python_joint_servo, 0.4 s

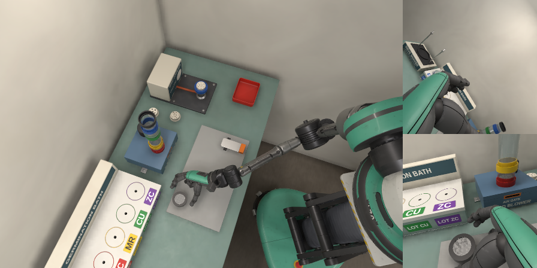R joints 12 20 -20 91 -14 -46 104, 594 -216 60, 59 41 -70, 57 -82 0, 84, tips 15 -3 125, 24 96 126, 6 96 125, -10 40 66, -21 39 60. L joints 11 28 6 137 56 -56 87, 461 121 453, 28 -96 -2, -95 -28 13, 96, tips 15 12 123, 21 -106 124, 4 -106 125, -13 -107 122, -28 -104 102. Torso joints 310. Camera 568 38 1199, -7 -39 -92, -98 19 0
right.servo_j([0.210, 0.346, -0.344, 1.584, -0.251, -0.808, 1.820])
right.gripper.move(0.084)
right.move_thumb(0.015, -0.003, 0.125)
right.move_index(0.024, 0.096, 0.126)
right.move_middle(0.006, 0.096, 0.125)
right.move_ring(-0.010, 0.040, 0.066)
right.move_little(-0.021, 0.039, 0.060)
left.servo_j([0.188, 0.482, 0.096, 2.396, 0.986, -0.970, 1.514])
left.gripper.move(0.096)
left.move_thumb(0.015, 0.012, 0.123)
left.move_index(0.021, -0.106, 0.124)
left.move_middle(0.004, -0.106, 0.125)
left.move_ring(-0.013, -0.107, 0.122)
left.move_little(-0.028, -0.104, 0.102)
torso.move(0.310)

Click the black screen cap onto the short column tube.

right.servo_j([0.232, 0.313, -0.350, 1.509, -0.285, -0.767, 1.836])
right.gripper.move(0.073)
right.move_thumb(0.015, 0.005, 0.125)
right.move_index(0.023, 0.089, 0.126)
right.move_middle(0.006, 0.088, 0.125)
left.servo_j([0.188, 0.482, 0.096, 2.394, 0.987, -0.970, 1.513])
